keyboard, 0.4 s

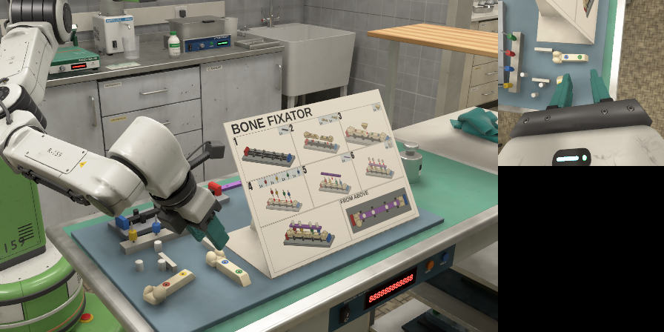R -67 461 819, 34 84 42, 77 0 -63, 36. Base. Camera 599, 0 38 93, 100 0 0

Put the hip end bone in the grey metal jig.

> a51 f49 w35 q1
